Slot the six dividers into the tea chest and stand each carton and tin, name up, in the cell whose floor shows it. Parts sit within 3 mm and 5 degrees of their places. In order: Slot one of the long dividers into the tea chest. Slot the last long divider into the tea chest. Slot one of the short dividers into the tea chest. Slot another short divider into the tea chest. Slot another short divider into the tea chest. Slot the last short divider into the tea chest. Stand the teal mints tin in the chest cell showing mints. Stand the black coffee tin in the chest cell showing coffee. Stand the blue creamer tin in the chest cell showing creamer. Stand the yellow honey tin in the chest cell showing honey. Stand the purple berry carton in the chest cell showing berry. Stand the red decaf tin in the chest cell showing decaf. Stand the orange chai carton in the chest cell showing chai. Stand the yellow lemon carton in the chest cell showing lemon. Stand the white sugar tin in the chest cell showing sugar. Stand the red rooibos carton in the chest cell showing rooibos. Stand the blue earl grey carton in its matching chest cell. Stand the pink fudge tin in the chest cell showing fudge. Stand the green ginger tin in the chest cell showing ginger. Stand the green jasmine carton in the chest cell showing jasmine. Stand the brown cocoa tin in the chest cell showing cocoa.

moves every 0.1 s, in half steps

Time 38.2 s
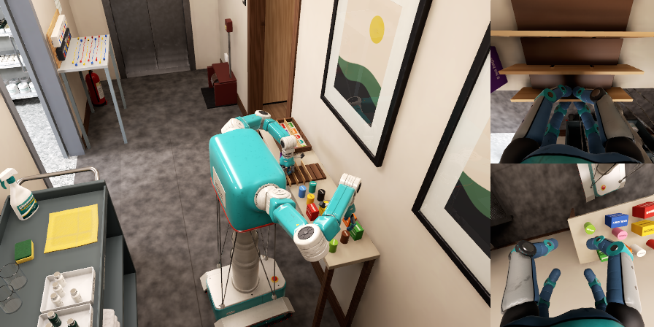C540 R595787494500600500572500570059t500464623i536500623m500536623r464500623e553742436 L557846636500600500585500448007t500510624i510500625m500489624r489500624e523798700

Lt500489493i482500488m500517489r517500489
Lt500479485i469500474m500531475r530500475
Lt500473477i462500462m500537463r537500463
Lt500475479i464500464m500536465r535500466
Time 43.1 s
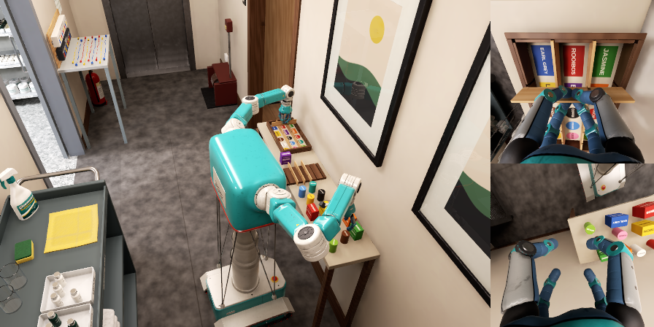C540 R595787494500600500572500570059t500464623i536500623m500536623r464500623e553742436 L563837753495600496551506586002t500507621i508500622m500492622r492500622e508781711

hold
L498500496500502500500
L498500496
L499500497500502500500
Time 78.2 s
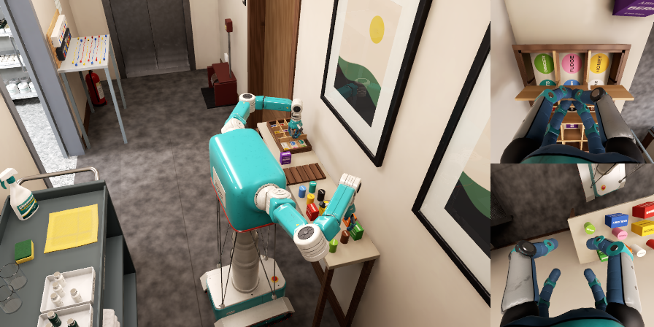C540 R595787494500600500572500570059t500464623i536500623m500536623r464500623e553742436 L574834708498600500449499414002t500507621i508500623m500492622r492500622e503778713

L501496498503500502500i464498462r535498465
L501496498504502501500i464498462r535498465
L499496497506502502500i464498462r535498465
L501496496506502502500i464498462r535498465
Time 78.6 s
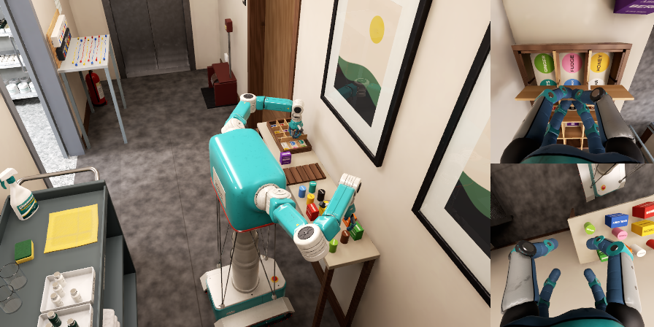C540 R595787494500600500572500570059t500464623i536500623m500536623r464500623e553742436 L575834708497600504448502415002t500507621i508500623m500492622r492500622e504778713

L502496497504500501500i464498462r535498465
L501498498i464498462m500536464r535498465
L498502499i464498462r535498465
L497506501t500480485i464498462r535498465
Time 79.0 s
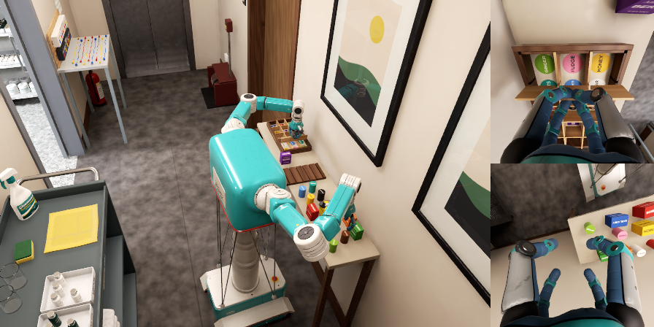C540 R595787494500600500572500570059t500464623i536500623m500536623r464500623e553742436 L575834707497600505448503415002t500507621i508500623m500492622r492500622e505778712

L497508501i464498462r535498465
L497508501i463498462r535498465
L498508499i463498462r535498465
Li463498462r535498465
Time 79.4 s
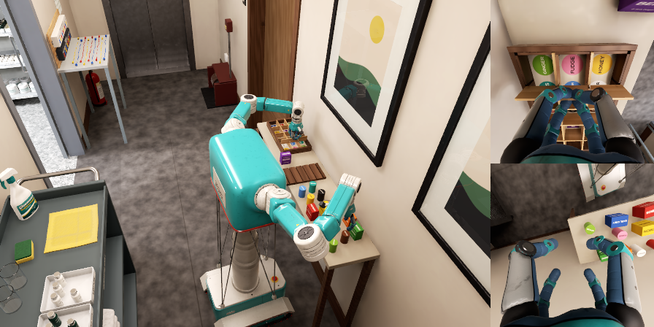C540 R595787494500600500572500570059t500464623i536500623m500536623r464500623e553742436 L575837707497600505448503415002t500507621i508500623m500492622r492500622e505779712

L499500497i463498462r535498465
L499500494500502500500i463498462r535498465
L499500494500504500500i463498462r535498465
L499500497i463498462r535498465
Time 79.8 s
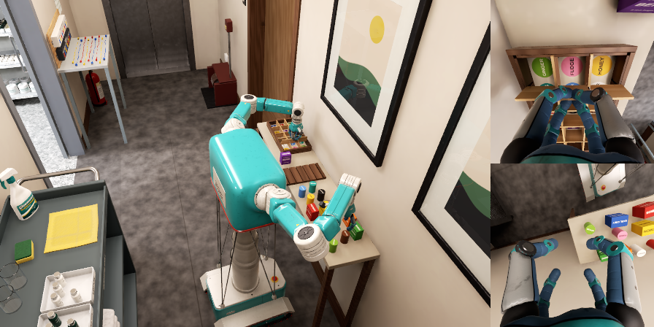C540 R595787494500600500572500570059t500464623i536500623m500536623r464500623e553742436 L575837707497600505446503416002t500507621i507500623m500491622r492500622e505779712

L501500498i463498461r535497465
L501502498500498500500i463498461r535497465
L502504501500496500500i463498461r535497465
L501502503500500500500i463498461r535497465
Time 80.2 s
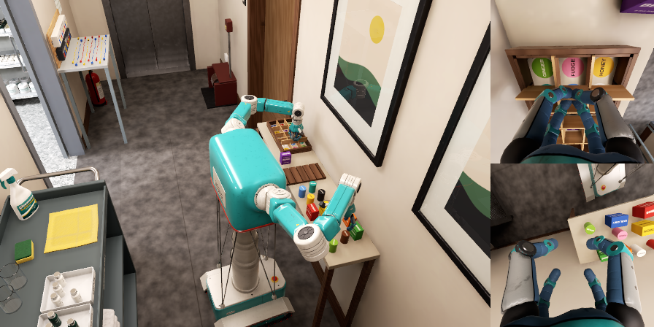C540 R595787494500600500572500570059t500464623i536500623m500536623r464500623e553742436 L575838707497600505448503415002t500507621i508500623m500491622r492500622e505780712

L501500503500504500500t500480486i463498461r535497465
L499500504500506500500t500481486i463498461r535497465
L499500504501508498500i463497461m500536463r535497465
Li463497461r535497465
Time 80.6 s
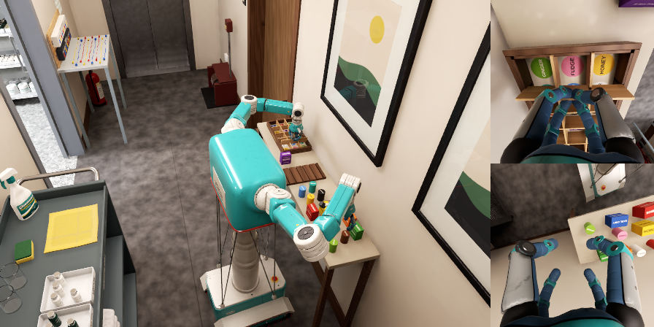C540 R595787494500600500572500570059t500464623i536500623m500536623r464500623e553742436 L575839708497600506444503417002t500507621i508500623m500491622r492500622e505780712

L499500502i463497461r535497465
L499504502501498498500i463497461r535497465
L498508499501496496500i463497461r535497465
L497508498501496496500i463497461r535497465
